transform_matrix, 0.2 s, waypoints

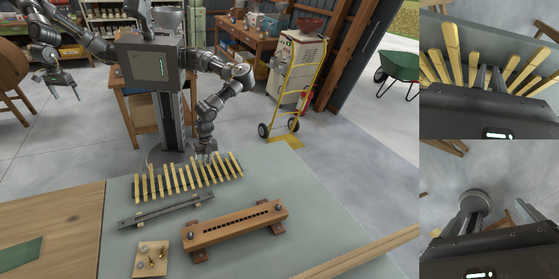R 409 -333 270, 0 0 -100, 0 -100 0, 110. L 550 386 26, 28 11 -96, -38 92 -1, 15. Base. Camera 1182 439 769, -74 -5 -67, -9 100 3
right matrix: 1.000 0.000 0.000 0.409 0.000 -1.000 0.000 -0.333 0.000 0.000 -1.000 0.270; gripper: 0.110
left matrix: -0.882 -0.381 0.275 0.550 -0.366 0.924 0.107 0.386 -0.295 -0.007 -0.955 0.026; gripper: 0.015
base: 0.000 0.000 0.000

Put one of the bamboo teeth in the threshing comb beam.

left matrix: -0.873 -0.397 0.281 0.551 -0.382 0.918 0.109 0.388 -0.302 -0.012 -0.953 0.043; gripper: 0.000
